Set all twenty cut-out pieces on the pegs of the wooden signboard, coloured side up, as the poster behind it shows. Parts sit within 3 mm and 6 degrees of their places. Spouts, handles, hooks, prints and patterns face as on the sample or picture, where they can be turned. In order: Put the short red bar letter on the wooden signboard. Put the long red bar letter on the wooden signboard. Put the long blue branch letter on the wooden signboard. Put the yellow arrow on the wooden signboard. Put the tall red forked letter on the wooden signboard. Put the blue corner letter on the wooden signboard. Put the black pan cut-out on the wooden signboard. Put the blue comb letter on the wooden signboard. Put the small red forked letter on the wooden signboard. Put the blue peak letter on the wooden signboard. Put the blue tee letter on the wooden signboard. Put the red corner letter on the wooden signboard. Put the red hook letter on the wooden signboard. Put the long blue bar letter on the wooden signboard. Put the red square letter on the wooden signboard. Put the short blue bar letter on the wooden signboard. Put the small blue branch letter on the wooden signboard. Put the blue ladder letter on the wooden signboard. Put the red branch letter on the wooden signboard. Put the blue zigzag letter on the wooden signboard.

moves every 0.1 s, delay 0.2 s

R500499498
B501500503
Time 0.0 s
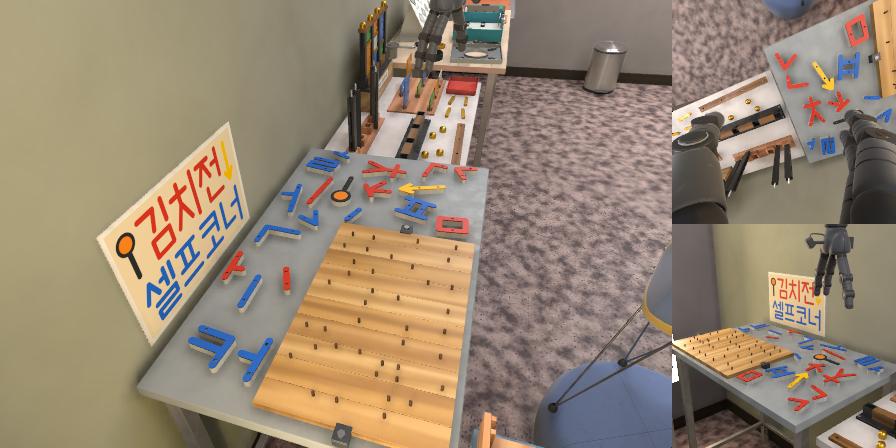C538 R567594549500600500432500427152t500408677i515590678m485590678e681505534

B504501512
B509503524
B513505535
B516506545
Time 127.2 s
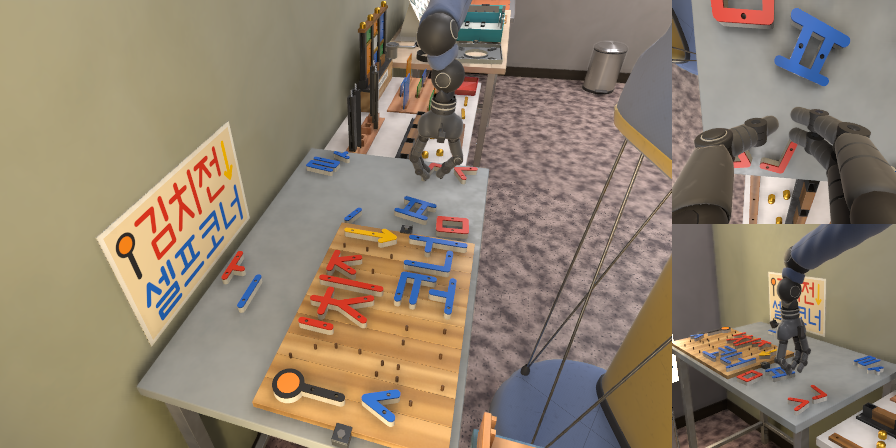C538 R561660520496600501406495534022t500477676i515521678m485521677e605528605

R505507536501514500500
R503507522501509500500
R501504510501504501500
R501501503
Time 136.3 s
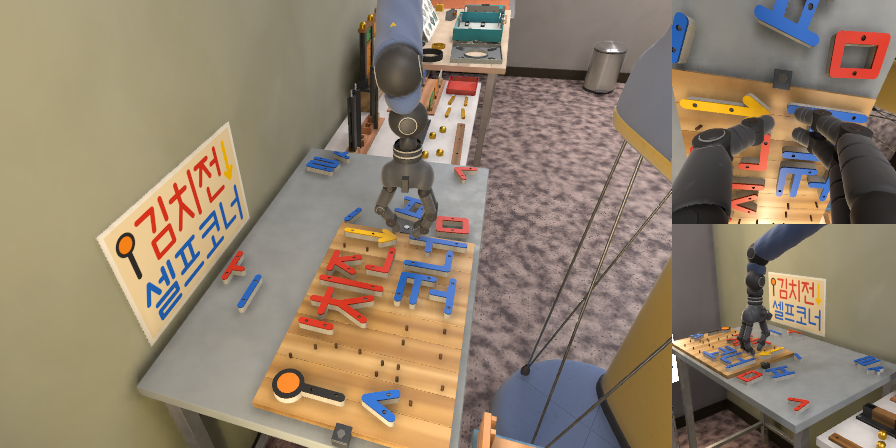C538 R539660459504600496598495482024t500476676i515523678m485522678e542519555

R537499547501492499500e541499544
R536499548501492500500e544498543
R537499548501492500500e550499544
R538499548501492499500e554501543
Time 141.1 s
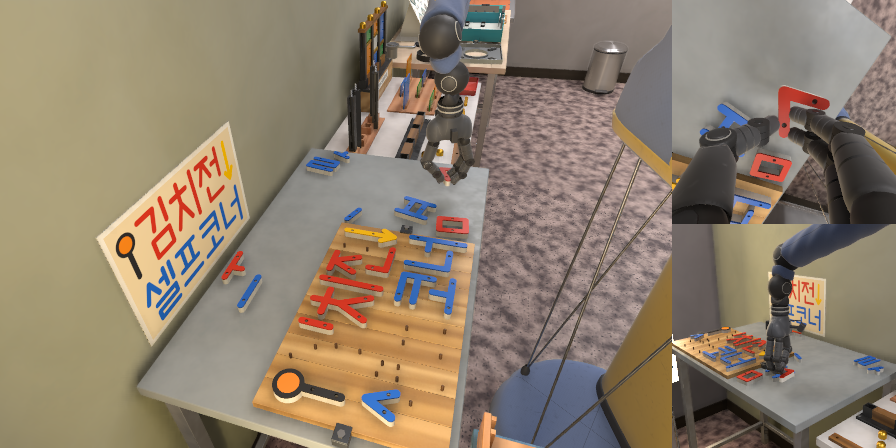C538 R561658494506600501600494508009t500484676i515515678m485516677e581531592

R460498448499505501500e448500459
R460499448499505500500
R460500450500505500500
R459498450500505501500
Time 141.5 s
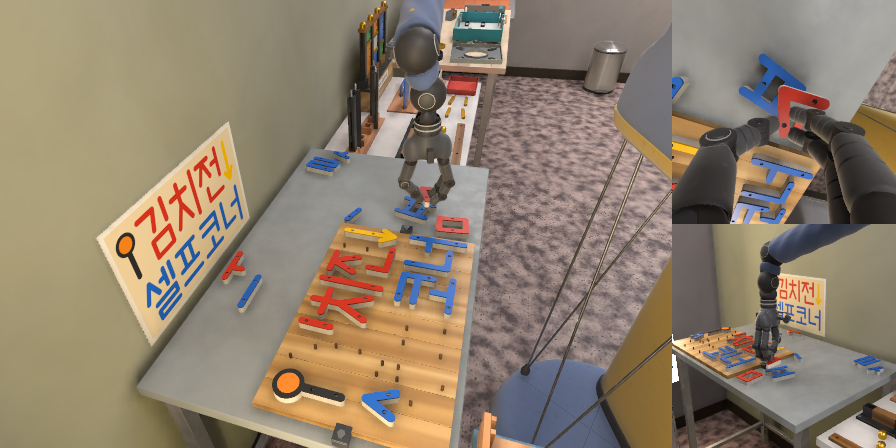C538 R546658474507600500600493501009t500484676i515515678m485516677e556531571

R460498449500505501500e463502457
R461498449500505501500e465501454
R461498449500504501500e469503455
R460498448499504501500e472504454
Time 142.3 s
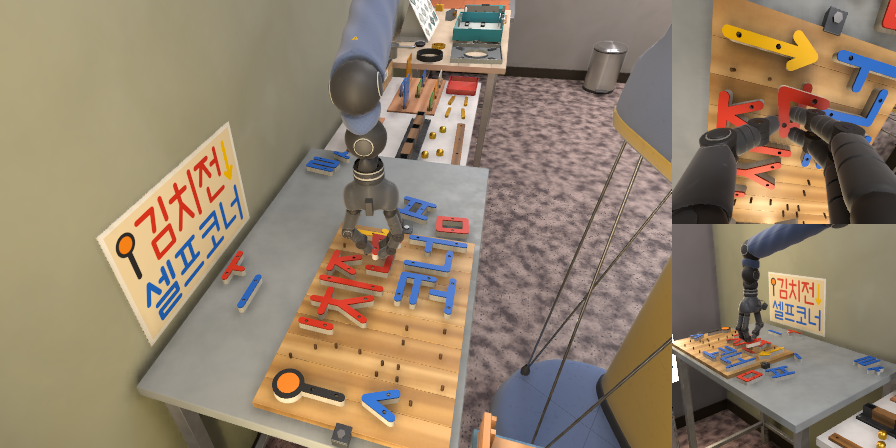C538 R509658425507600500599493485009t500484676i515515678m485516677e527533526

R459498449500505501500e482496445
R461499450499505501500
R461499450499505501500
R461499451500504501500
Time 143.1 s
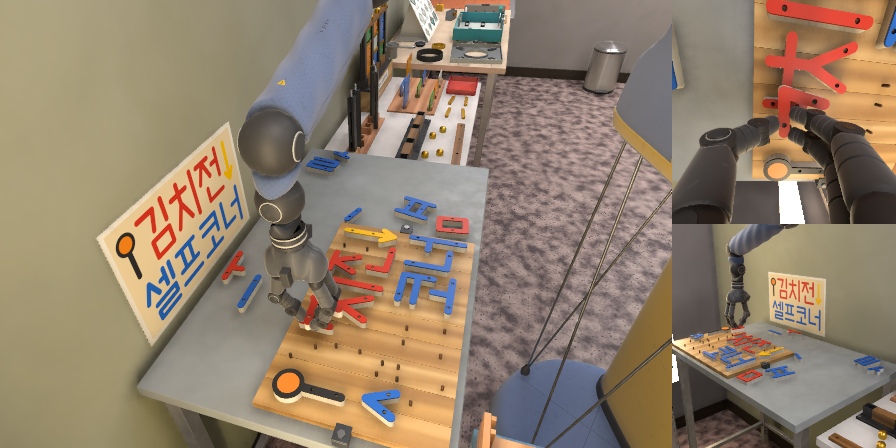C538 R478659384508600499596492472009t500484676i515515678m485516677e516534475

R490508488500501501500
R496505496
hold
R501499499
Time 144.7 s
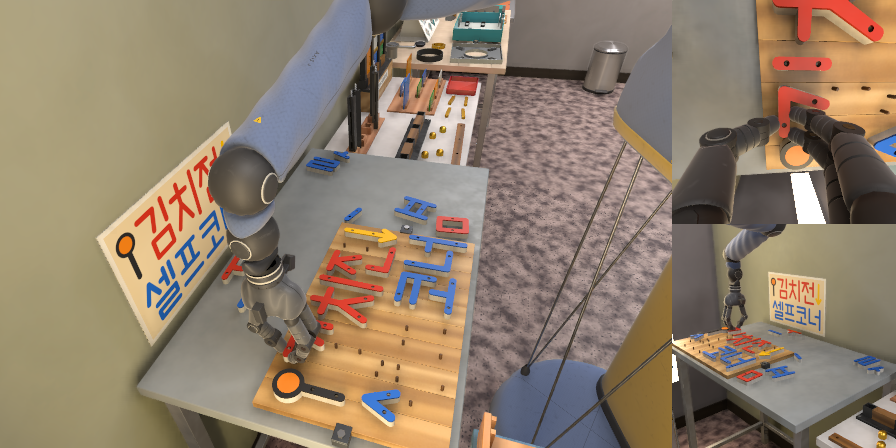C538 R472666376508600499593492464009t500484676i515515678m485516677e517540464

R501504500
R501503499
R501503499
hold
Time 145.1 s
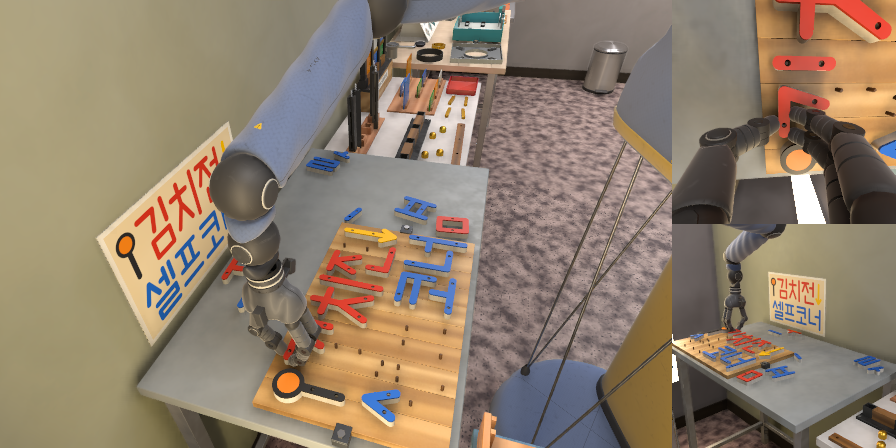C538 R472668376508600499593492464009t500484676i515515678m485516677e518541464

hold
R501499499
hold
hold
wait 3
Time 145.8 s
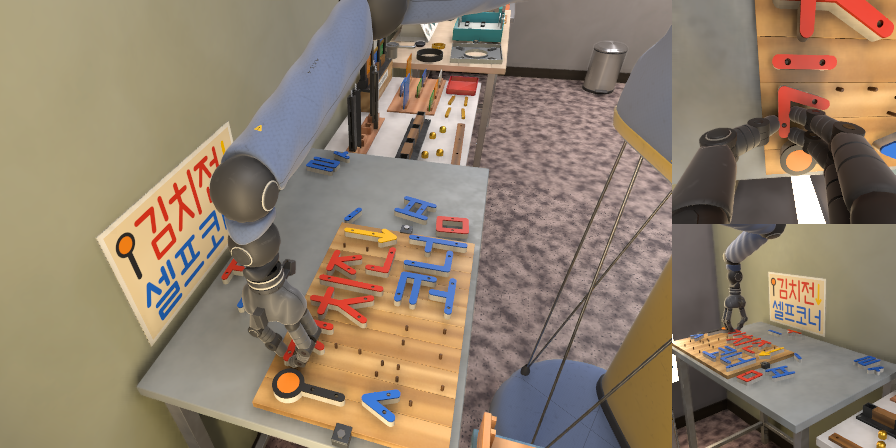C538 R472668376508600499593492464013t500482676i515517678m485517678e518541463

hold
hold
Rt500508497i500492497m500492497
Rt500503499i500497499m500497499
Rt500499500i500501500m500501500
R501499499t500498500i500502500m500502500
Rt500498500i500503500m500503500
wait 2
Rt500498500
R501498499
R501493500
R501487501i500501500
R497484507e498486502
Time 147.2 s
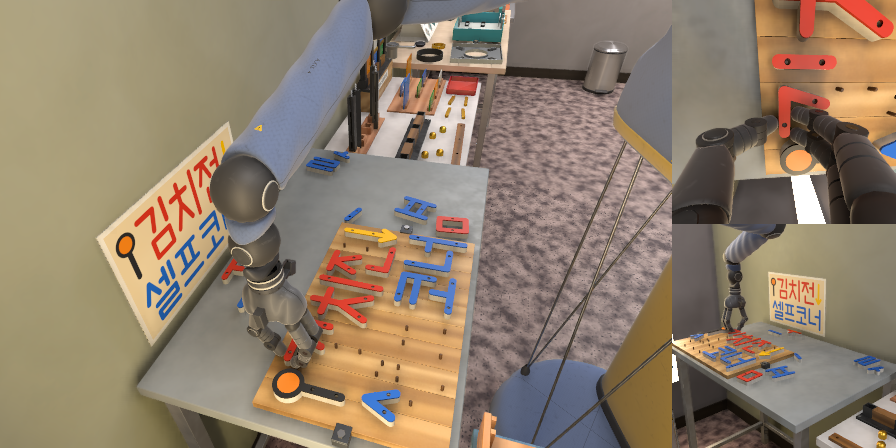C538 R472667376508600499593492464017t500480676i515518678m485519678e518541464

R493484515t500499501i500502500m500501500e498479506
R486486526i500501500e499482513
R480489536500499501500e499489519
R475494545500499501500e501494524
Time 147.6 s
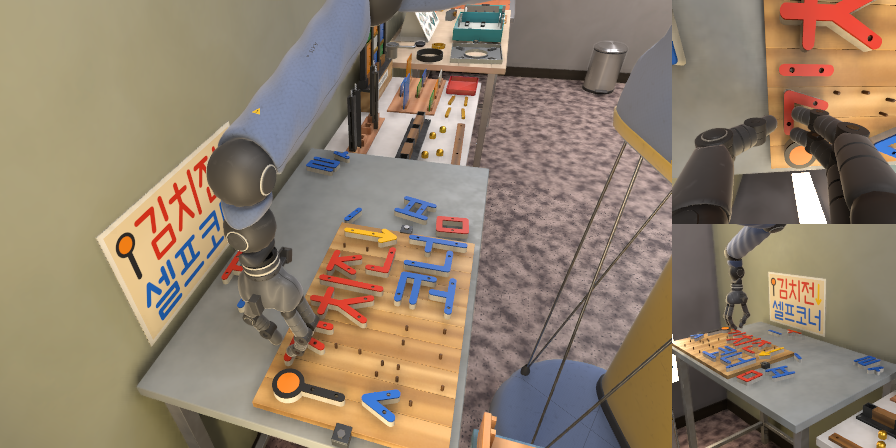C538 R469662381507600499593493464018t500479676i515520678m485520678e516533469

R474497548499499501500
R474501549
R475501547500499501500
R478504540
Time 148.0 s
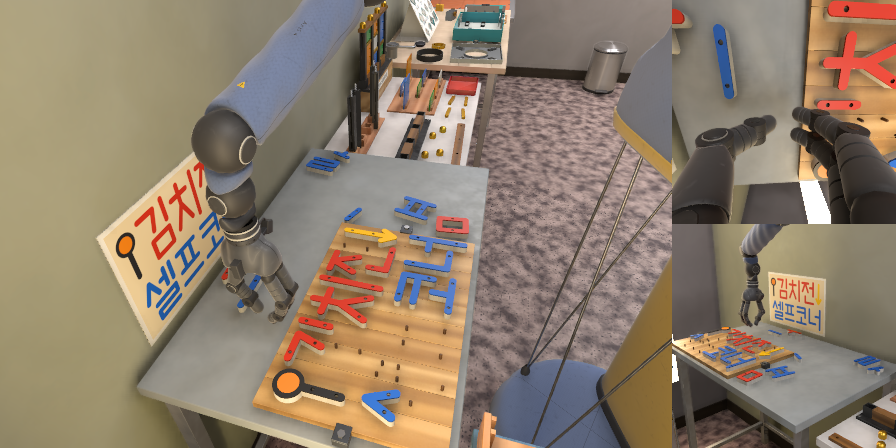C538 R457660400506600498594493466019t500478677i515520678m485520678e516530481

R483506532
R489507521501499501500
R494506512e502511500
R499503504500500501500
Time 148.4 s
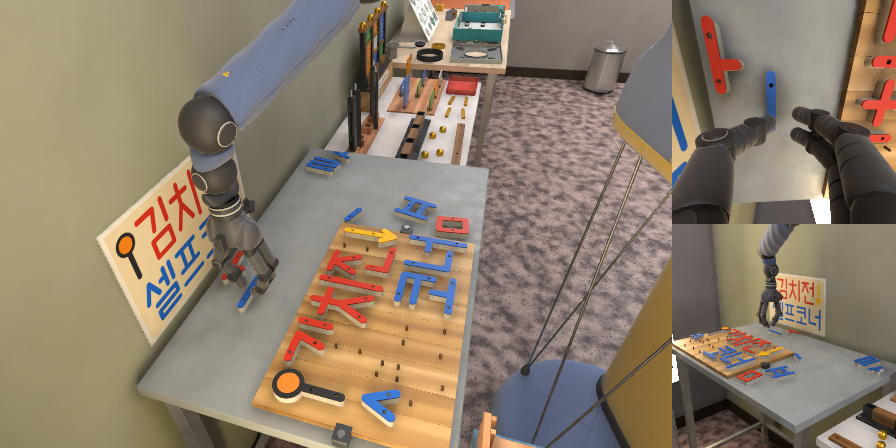C538 R447663417506600498594494467019t500478677i515520678m485520678e517532486

R500500501
hold
hold
hold
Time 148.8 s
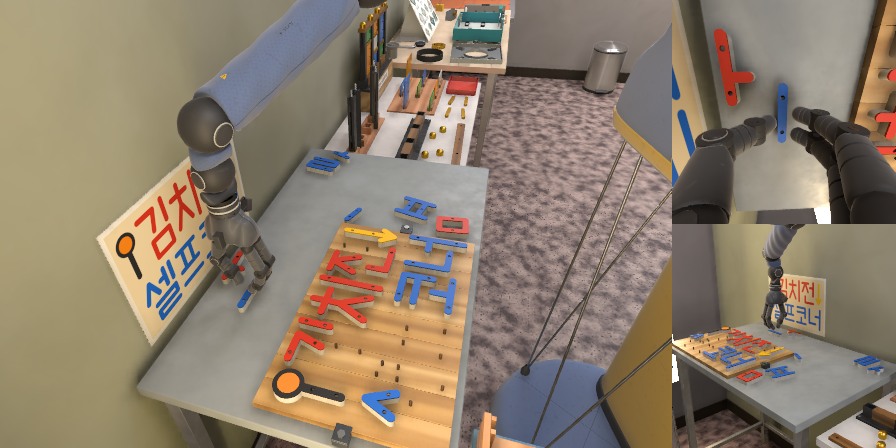C538 R446664419505600498594494467019t500478677i515520678m485520678e517533487

hold
R501504499500498500500t500497500i500503500m500503500
R501509498500497500500
R501512498501498500500
R501513499
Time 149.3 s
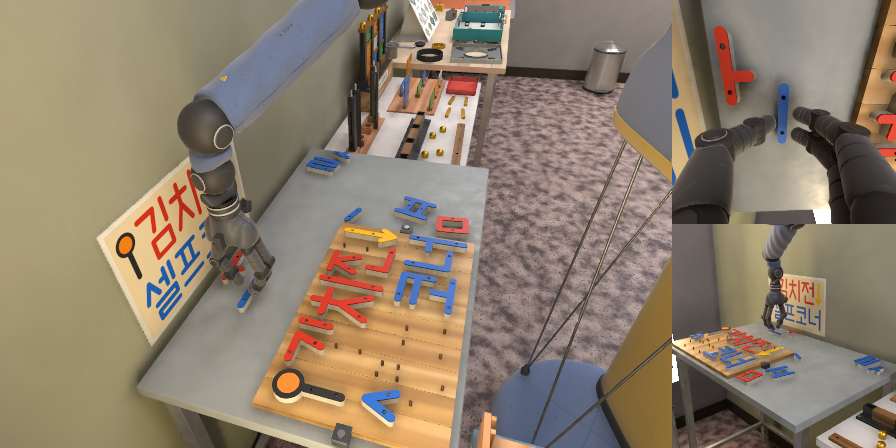C538 R446666419505600498595494469023t500476677i515522678m485522678e517535486

R501511499
R501506500
R501501499
R501499499
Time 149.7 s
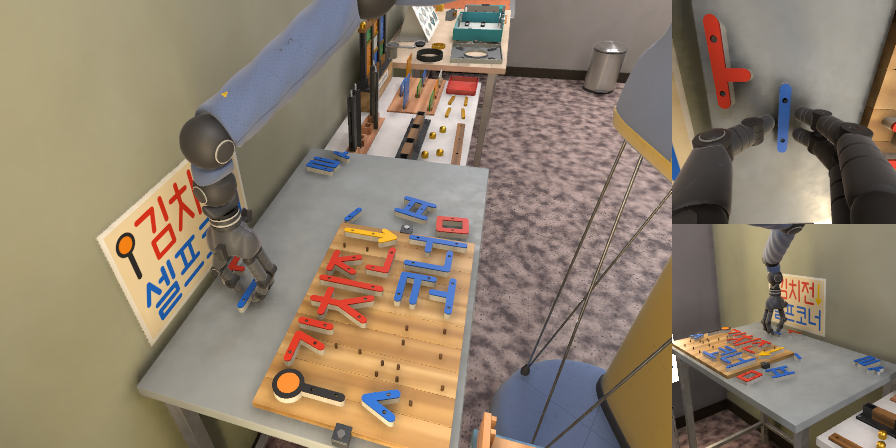C538 R446671419505600499595494470025t500476677i515523678m485523678e517538484

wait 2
Rt500505500i500495500m500496500
hold
Rt500505500i500495500m500496500
Rt500505500i500495500m500496500
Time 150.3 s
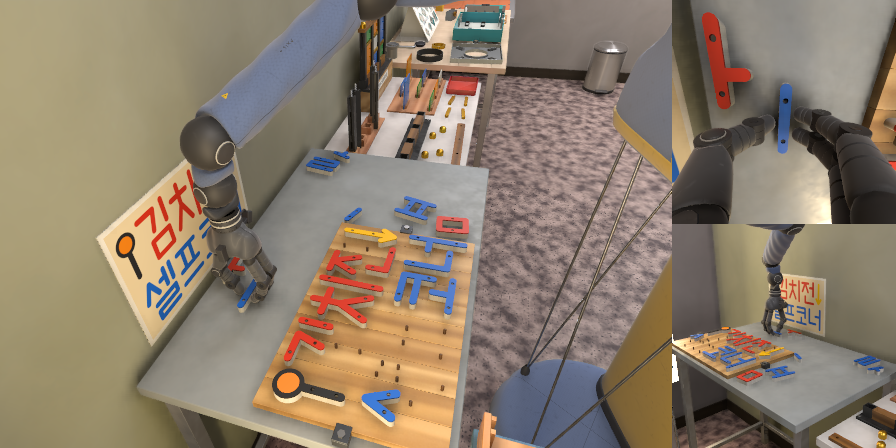C538 R446672418505600499595495470017t500480677i515519678m485520678e517538484

Rt500505500i500495500m500496500
Rt500502500i500495500m500496500
Rt500503499i500498499m500499500
Rt500508496i500494497m500495498
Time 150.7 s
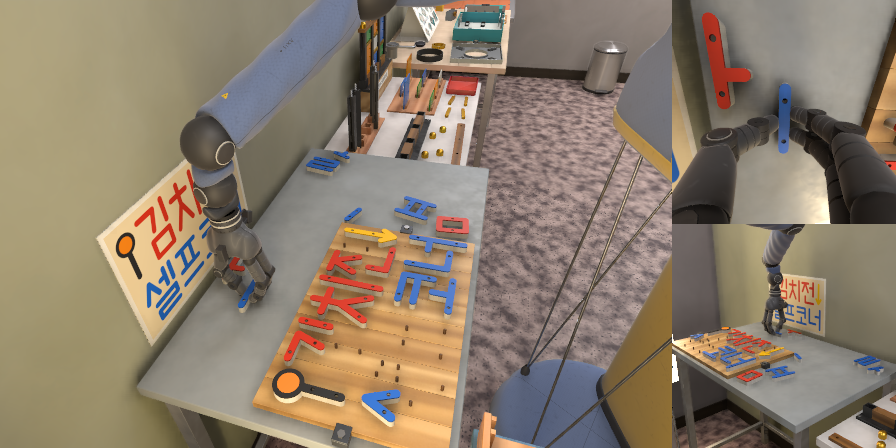C538 R446672419505600499595495470012t500482677i515516679m485517678e517538484

Rt500514494i500491496m500492497
Rt500514494i500490496m500491496
R501494499i500489496m500490496
R501485499
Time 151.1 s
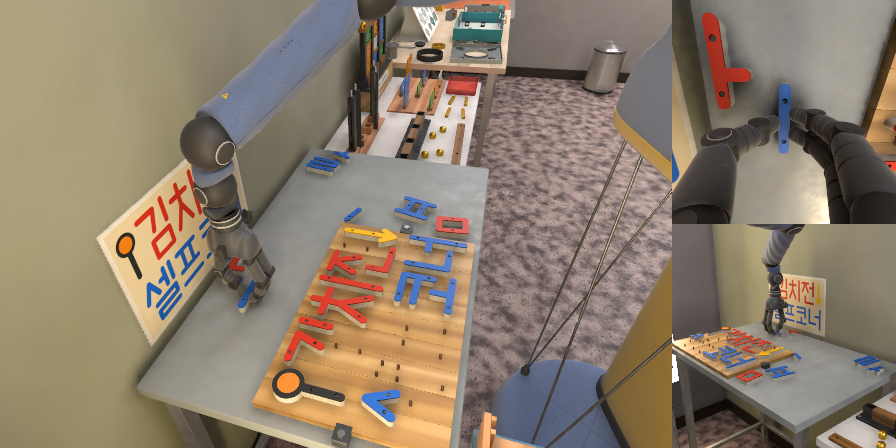C538 R446672419505600499595495470010t500484676i515515678m485517678e517538484

R506477498
R513473494
R525476489
R537482483
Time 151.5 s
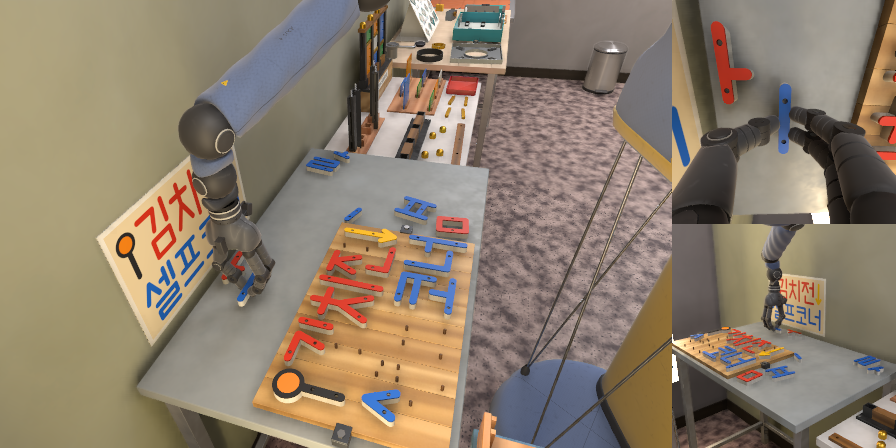C538 R449662417505600499595495470009t500484676i515515678m485516678e517533488

R547489479e502493513
R552495476
R555499475
R555500475
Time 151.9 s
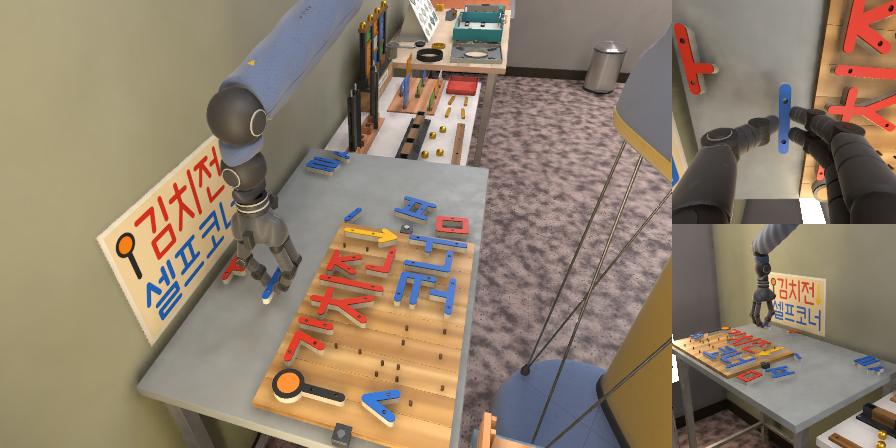C538 R467658410504600499595495470009t500484676i515515678m485516678e518529495

R555500475
R556499475e500506498
R556499475e499506494
R555499474e499507492
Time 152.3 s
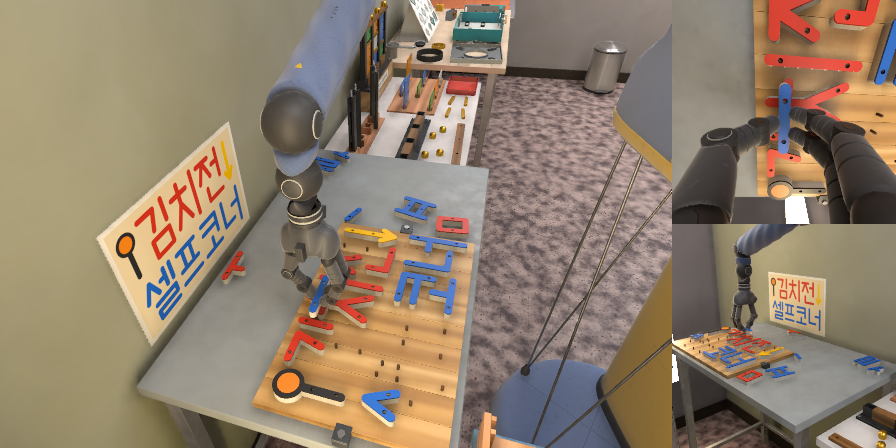C538 R495658399504600499595495470009t500484676i515515678m485516678e518531497

R556500474e499508491
R555499474e499510488
R554500475e498510484
R554501475500500499500e498511482
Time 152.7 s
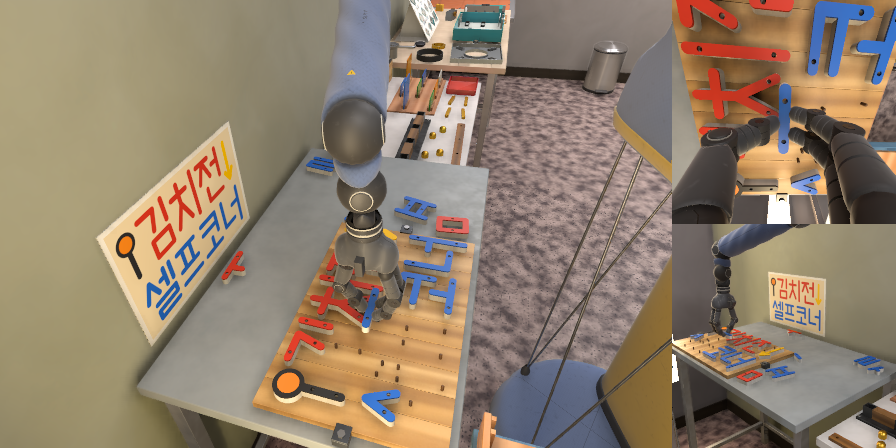C538 R516659390505600498595495470009t500484676i515515678m485516678e518534492

R550504478e499514483
R542505481e499511482
R532508486500500499500
R519508491
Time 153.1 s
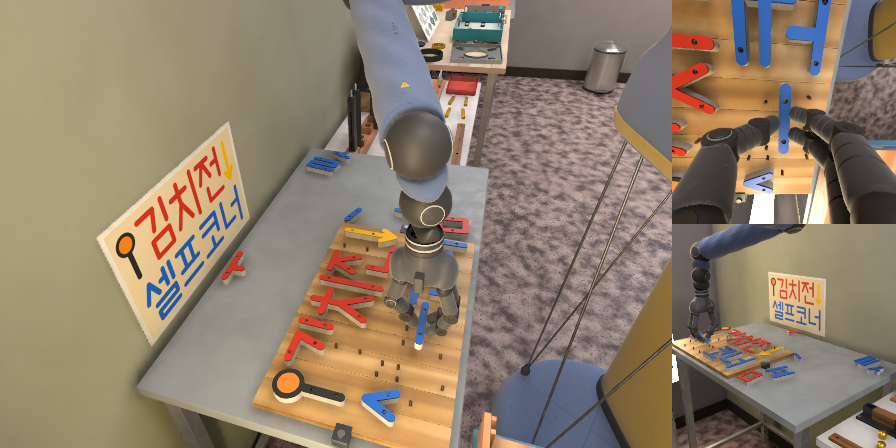C538 R540661381505600498595495470009t500484676i515515678m485516678e517538483

R510505495
hold
hold
hold
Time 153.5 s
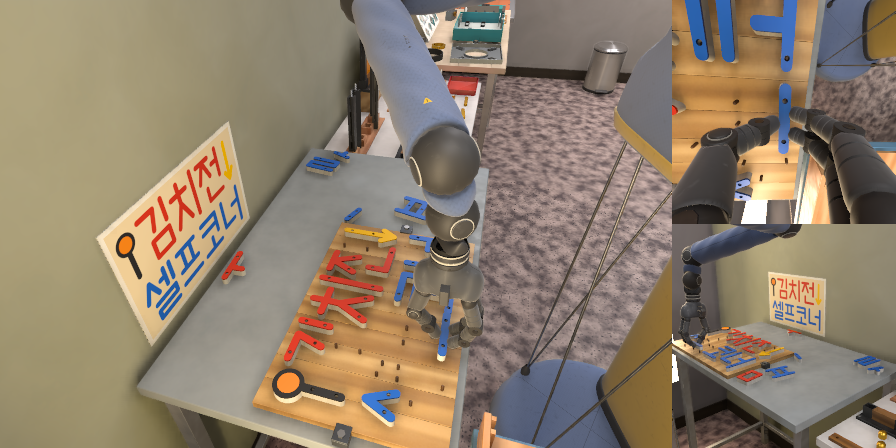C538 R544663380506600498595494470009t500484676i515515678m485516678e517541480

hold
R500499499500501500500
R500500499500503500500
R500501499501503500500
R500501499
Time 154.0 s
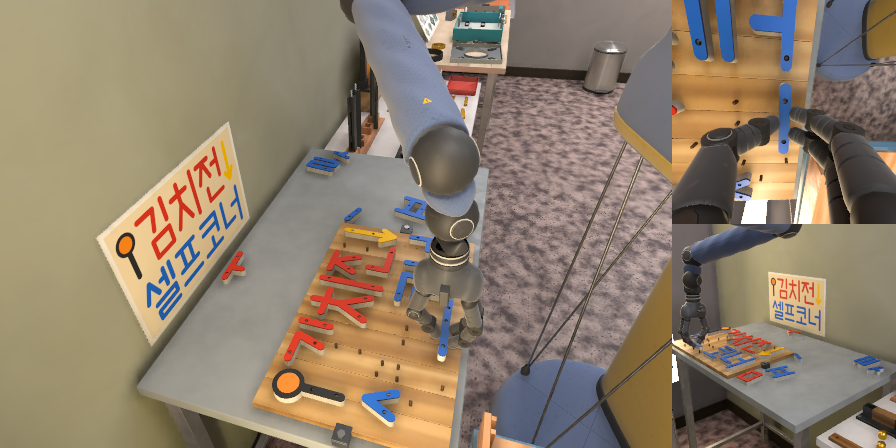C538 R543663379506600498594494468009t500484676i515515678m485516678e517541480

R501502498
R501503499
R501503499
R501504499
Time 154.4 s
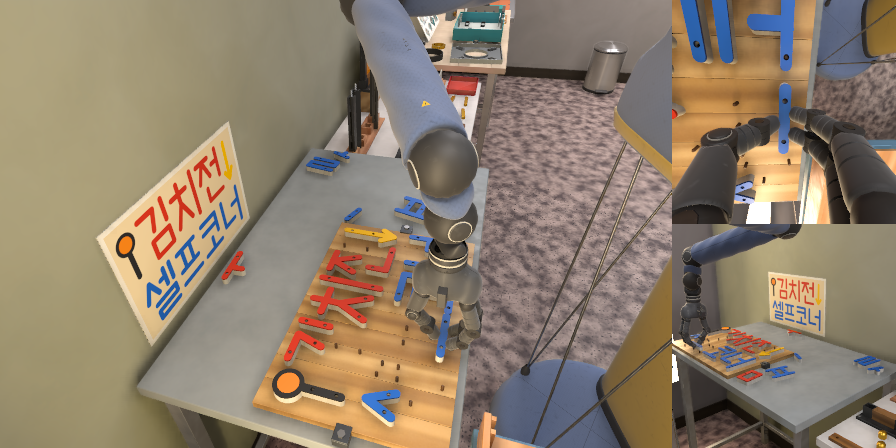C538 R543664379506600499594494467009t500484676i515515678m485516678e517542480

R501505499
R501505499
R501504499
R501503500
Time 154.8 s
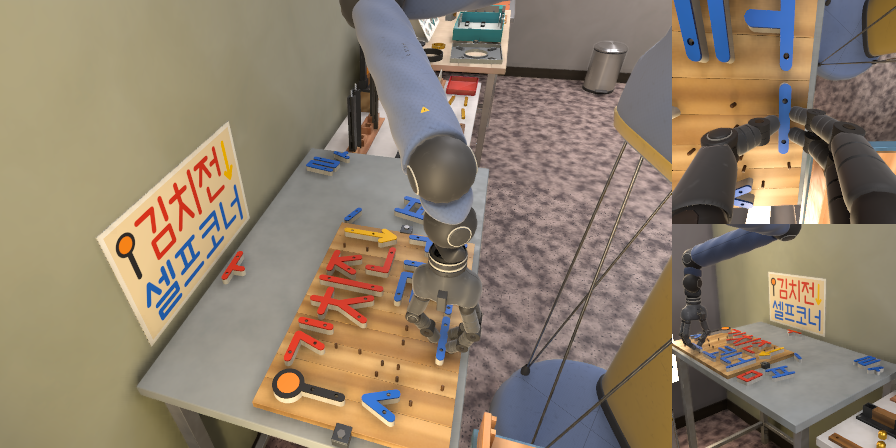C538 R543666379506600499594494467009t500484676i515515678m485516678e518544479

R501502500
R501501499
hold
hold
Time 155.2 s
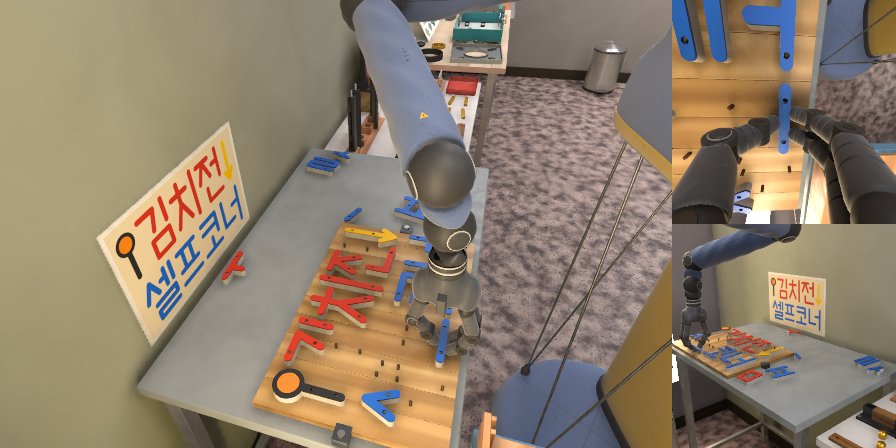C538 R543668379506600499594494467009t500484676i515515678m485516677e518545479

Rt500512495i500490496
Rt500506498i500495499m500496499
Rt500499500i500501500m500501500
Rt500498500i500502500m500502500
Rt500497500i500503500m500503500
Rt500497500i500504500m500504500
Rt500495500i500505500m500505500
Rt500494500m500503500
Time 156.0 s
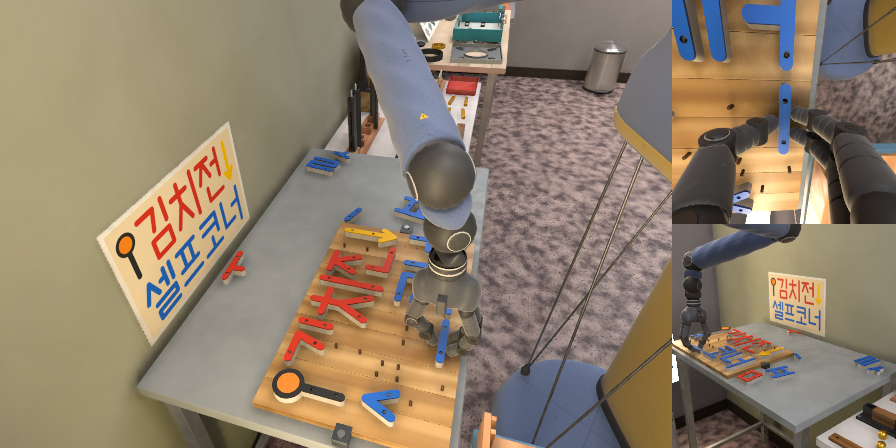C538 R543668379506600499594494467016t500481676i515519678m485520678e518545479

Rt500495500
Rt500496500
hold
R501495499
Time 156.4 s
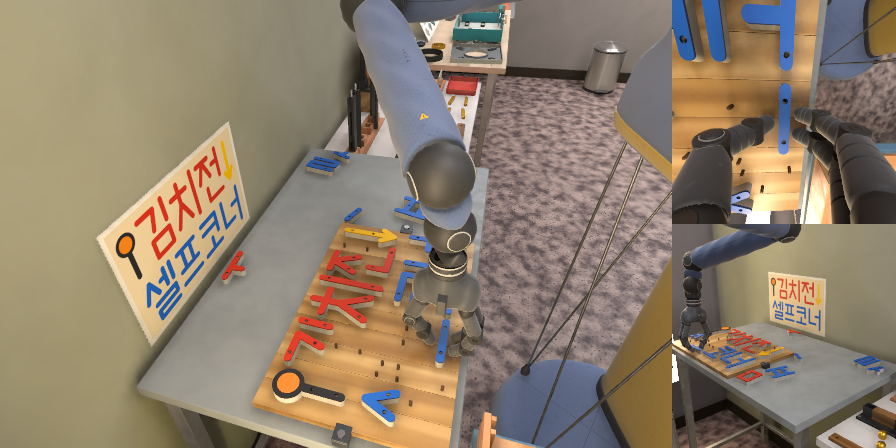C538 R543668379506600499594494467025t500475676i515522678m485523678e518545479

R501488499
R502484505500497500500t500501500
R505484513500493500500t500502500e498478513
R509487526500486500500e498465515
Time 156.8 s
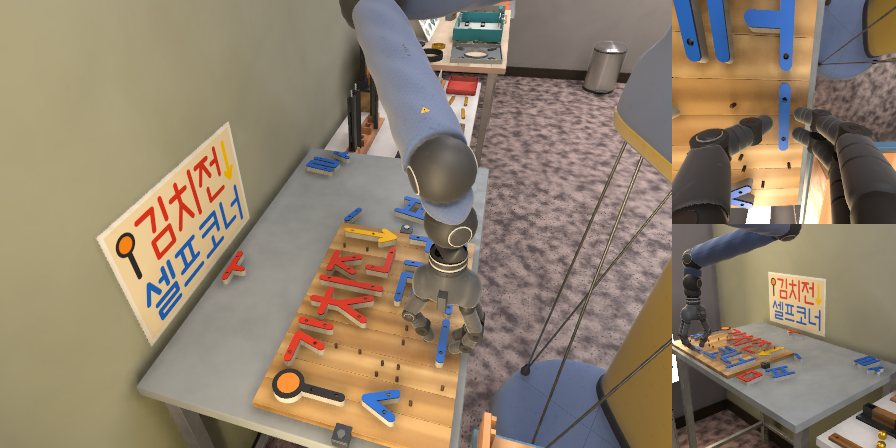C538 R544663381506600499595494470026t500474676i515522678m485523678e517542481

R512489541500478500500e500464528
R515493552500472499500e505483543
R517497559500469499500e510498552
R518498560500469500500e512496552
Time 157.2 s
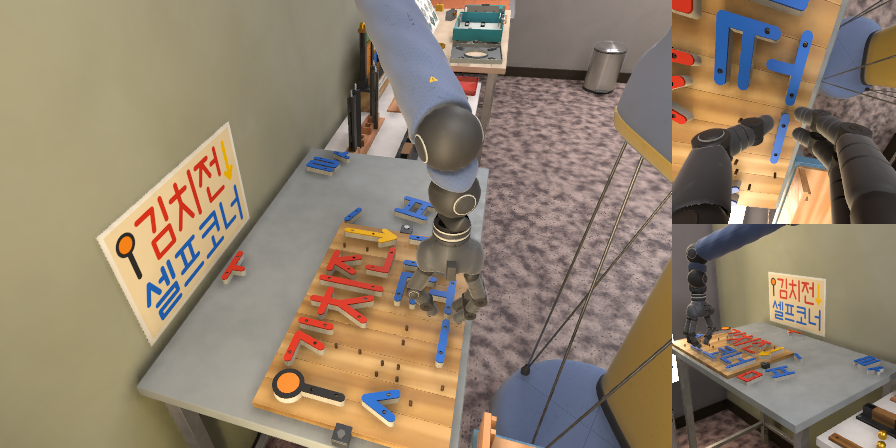C538 R548660401506600500600494505024t500476676i515522678m485523678e517530493

R519500560501468500500e512491549
R518500560501468500500e515489548
R518499560501468500500
R518498560501468499500
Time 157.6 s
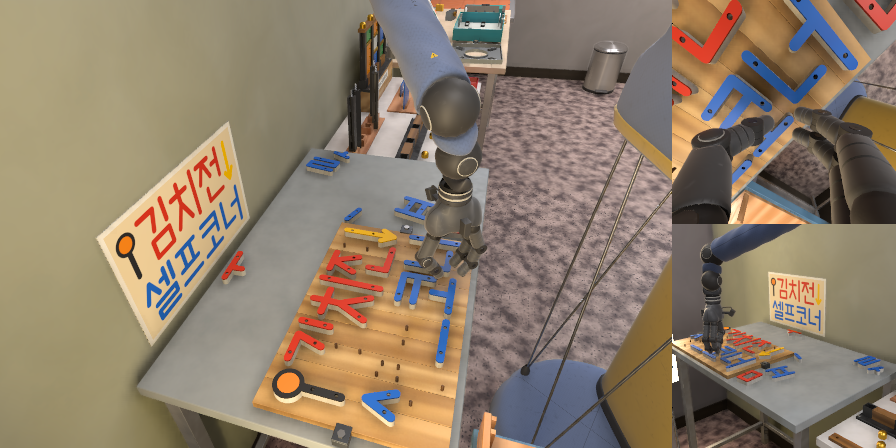C538 R554660425504600502589495546024t500476676i515522678m485523678e522526515

R518499560501468499500
R518500560501468500500
R518501559501469500500e532492555
R516503552501472500500
